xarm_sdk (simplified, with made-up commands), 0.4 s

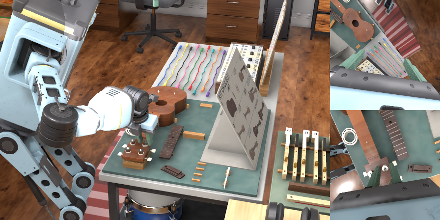R 380 -255 888, 13 31 -94, 93 -37 1, 26. L 365 282 1210, 0 0 -100, -42 91 0, 110. Base. Camera 494 -1782 1878, -3 87 -49, 100 4 1
right.set_servo_cartesian([379.7, -254.6, 887.6, 179.6, -19.7, 68.5])
right.set_gripper_position(202)
left.set_servo_cartesian([365.4, 282.0, 1210.3, -179.9, 0.1, -154.9])
left.set_gripper_position(850)
base.move(0.0, 0.0, 0.0)

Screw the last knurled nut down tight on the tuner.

right.set_servo_cartesian([380.6, -253.9, 886.7, 179.5, -10.5, 117.0])
left.set_servo_cartesian([365.8, 282.1, 1210.2, -179.9, 0.1, -154.9])
base.move(-0.1, 0.2, 0.0)
